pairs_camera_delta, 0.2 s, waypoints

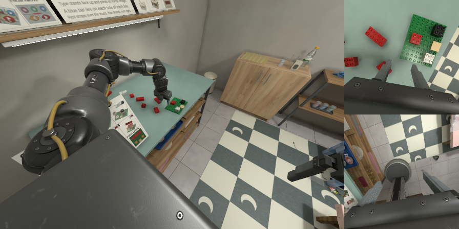R 325 169 237, -1 67 74, 77 48 -43, 110. L -54 -90 837, 7 49 87, 91 32 -26, 52. Base. Head 40 47. Camera 637, 1 -68 -74

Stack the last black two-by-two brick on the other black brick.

R: position x=+1 y=+0 z=+0 | L: position x=-67 y=-8 z=+4 rotation rx=+0.6 ry=-1.9 rz=-2.2 | base forward=+0 left=+0 turn_left=+0.0
